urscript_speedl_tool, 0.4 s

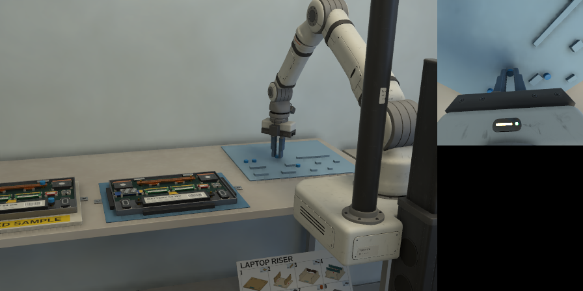R 214 580 1774, 0 100 1, 86 0 -51, 15. Base. Camera 1430, 0 30 95, 100 -1 0

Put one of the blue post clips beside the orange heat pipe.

speedl(in_tool([-0.115, -0.062, -0.101, 0.01, 0.00, -0.21]), a=5)
rq_move(234)
set_base([0.000, 0.000, 0.000])
